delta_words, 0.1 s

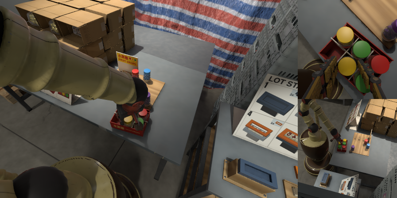R -74 539 349, -16 94 30, 89 0 46, 51. Base. Camera 632, 3 76 65, 100 -4 0

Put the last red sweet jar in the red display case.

R up 29 away 7 cw 2
